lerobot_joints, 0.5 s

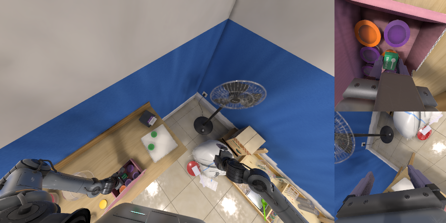R joints -23 59 -17 131 -37 -57 1, 318 -290 307, 42 0 -91, -91 0 -42, 94. L joints 15 57 -115 93 16 -32 -119, 49 321 56, 11 -8 -99, 56 83 0, 40. Torso joints 735. Base. Head 10 66. Camera 219 10 1045, 40 7 -91, 18 -98 0
{"right_j1.pos": -22.7, "right_j2.pos": 58.8, "right_j3.pos": -17.3, "right_j4.pos": 131.2, "right_j5.pos": -37.3, "right_j6.pos": -57.1, "right_j7.pos": 1.3, "right_grip.pos": 100, "left_j1.pos": 15.1, "left_j2.pos": 56.6, "left_j3.pos": -115.5, "left_j4.pos": 93.5, "left_j5.pos": 16.4, "left_j6.pos": -31.9, "left_j7.pos": -119.2, "left_grip.pos": 42, "t1.pos": 735.4, "forward.pos": 0.0, "left.pos": 0.0, "turn_left.pos": 0.0, "pan.pos": 10.1, "tilt.pos": 65.9}

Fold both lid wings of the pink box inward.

{"right_j1.pos": -22.6, "right_j2.pos": 58.8, "right_j3.pos": -17.3, "right_j4.pos": 131.2, "right_j5.pos": -37.3, "right_j6.pos": -57.1, "right_j7.pos": 1.3, "right_grip.pos": 100, "left_j1.pos": 17.6, "left_j2.pos": 64.4, "left_j3.pos": -113.7, "left_j4.pos": 104.9, "left_j5.pos": 14.2, "left_j6.pos": -33.3, "left_j7.pos": -116.6, "left_grip.pos": 42, "t1.pos": 735.5, "forward.pos": -0.1, "left.pos": 0.2, "turn_left.pos": 0.0, "pan.pos": 10.1, "tilt.pos": 65.9}
